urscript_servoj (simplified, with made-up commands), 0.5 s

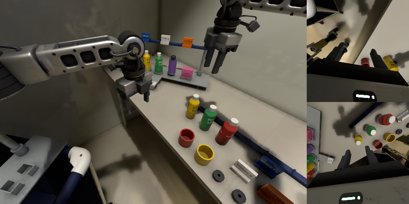R joints 115 29 -111 64 -67 92 -71, 553 -218 277, 0 0 -100, -98 -21 0, 44. L joints 91 22 -87 91 -88 93 -64, 455 58 174, -1 0 -100, 74 -68 -1, 80. Torso joints 455. Base. Head 0 42. Camera 124 0 485, 74 0 -67, 0 -100 0
right: servoj([2.0048, 0.5128, -1.9350, 1.1184, -1.1708, 1.6093, -1.2415])
right: rq_move(153)
left: servoj([1.5944, 0.3917, -1.5239, 1.5853, -1.5410, 1.6319, -1.1187])
left: rq_move(69)
set_torso([0.455])
set_base([0.000, 0.000, 0.0000])
set_head([-0.0015, 0.7329])

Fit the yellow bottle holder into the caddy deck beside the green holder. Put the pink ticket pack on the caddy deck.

right: servoj([2.0055, 0.5115, -1.9354, 1.1187, -1.1711, 1.6102, -1.2404])
left: servoj([1.5944, 0.3939, -1.5235, 1.5886, -1.5418, 1.6305, -1.1177])
set_base([0.000, 0.000, -0.3086])
